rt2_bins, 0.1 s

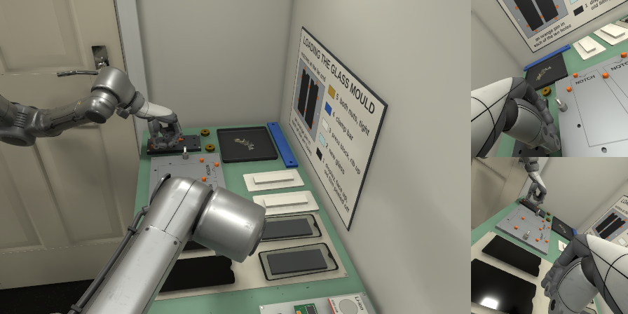R 639 -58 92, 2 12 -99, 17 98 12, 0, tips 22 47 87, 19 51 134, 7 47 80, -11 44 72. L 530 369 34, 7 -6 -100, -96 -27 -5, 0, tips 18 -42 122, 19 -59 124, 7 -47 79, -11 -43 71. Base. Camera 581 -498 611, 14 80 -58, 99 -15 2

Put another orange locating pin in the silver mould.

0 128 128 128 128 128 128 255 128 128 128 128 128 128 128 128 128 128 128 128 128 131 130 124 124 141 237 128 129 128 128 127 128 128 128 128 128 128 129 128 128 128
